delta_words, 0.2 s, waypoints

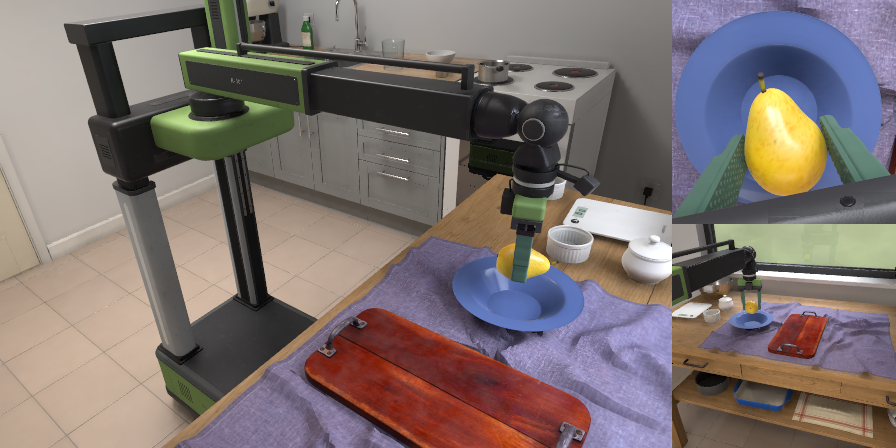R 299 505 730, 0 100 0, -40 0 -92, 66. Camera 614, -3 48 87, 100 6 0

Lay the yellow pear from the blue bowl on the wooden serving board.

R left 36 near 39 tipaway 0 close 2
